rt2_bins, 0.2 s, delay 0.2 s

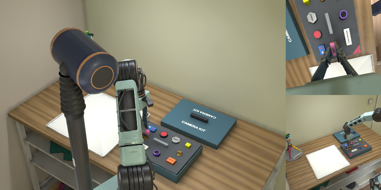R 407 399 117, 5 -16 -99, -97 -24 -1, 17. Base. Camera -465 -636 1307, 52 62 -59, 76 -65 -1

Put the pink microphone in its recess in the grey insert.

0 128 128 128 128 128 128 239 128 128 128
